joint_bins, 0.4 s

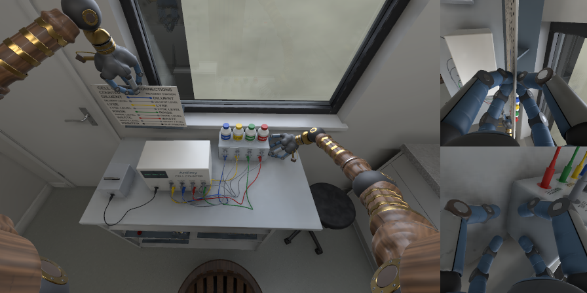R joints 47 56 -85 46 110 -60 -66, 819 -322 882, 24 67 -70, 59 47 65, 59, tips 0 -45 179, 36 -13 176, -7 34 175, -44 0 179. L joints 58 89 -71 102 83 -96 -93, 742 339 1360, 27 -1 -96, 70 69 19, 2, tips 0 11 177, 10 -1 178, 1 -11 178, -10 1 178. Torso joints 516. Base. Head 0 50. Camera 116 -10 1756, 64 1 -77, 0 -100 -1

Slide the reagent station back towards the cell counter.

126 129 123 133 130 135 134 110 128 128 128 131 129 128 130 127 128 128 128 128 127 128 128 128 128 128 129 0 128 128 128 128 128 128 128 128 128 128 128 128 128 128 129 128 128 128
